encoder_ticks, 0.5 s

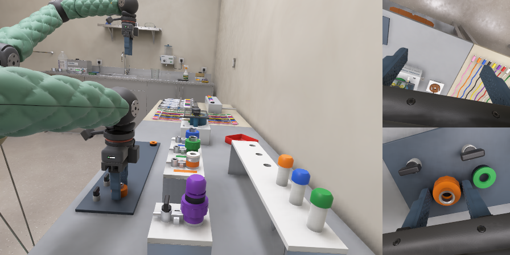R joints 96 58 -105 126 -93 80 -105, 614 -244 24, 0 0 -100, 14 99 0, 48. L joints -8 119 27 121 -57 89 -140, 557 416 368, 0 0 -100, 0 100 0, 110. Torso joints 572. Base. Camera 701 -782 335, 15 95 -26, 99 -13 7
3139,2711,854,3479,984,2959,859,48,1953,3397,2357,3423,1396,3061,451,110,572,0,0,2048

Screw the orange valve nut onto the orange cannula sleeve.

3134,2710,857,3480,978,2961,862,2,1952,3396,2356,3424,1394,3059,451,110,574,0,0,2048
